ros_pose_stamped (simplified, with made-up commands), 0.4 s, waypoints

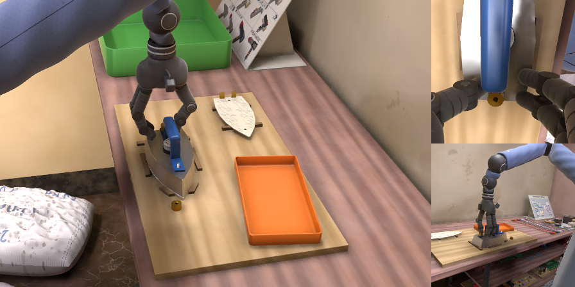R 600 -37 89, 0 1 -100, -99 15 0, 33, tips 0 -28 176, 15 28 178, -15 27 178. Base. Camera 220 -1218 830, 34 78 -53, 93 -38 3
pose: {position: {x: 0.6002, y: -0.0366, z: 0.0892}, orientation: {x: -0.653, y: 0.758, z: 0.003, w: 0.004}}
gripper: {position: 0.0334}
thumb: {thumb_x: 0.0000, thumb_y: -0.0284, thumb_z: 0.1760}
index: {index_x: 0.0152, index_y: 0.0277, index_z: 0.1777}
middle: {middle_x: -0.0152, middle_y: 0.0273, middle_z: 0.1783}
base: {forward: 0.0000, left: 0.0000, turn_left: 0.000}

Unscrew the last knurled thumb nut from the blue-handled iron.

pose: {position: {x: 0.5966, y: -0.0135, z: 0.0892}, orientation: {x: -0.651, y: 0.759, z: 0.001, w: 0.006}}
gripper: {position: 0.0342}
thumb: {thumb_x: 0.0000, thumb_y: -0.0292, thumb_z: 0.1761}
index: {index_x: 0.0152, index_y: 0.0278, index_z: 0.1777}
middle: {middle_x: -0.0152, middle_y: 0.0282, middle_z: 0.1779}
base: {forward: 0.0000, left: 0.0000, turn_left: -0.001}
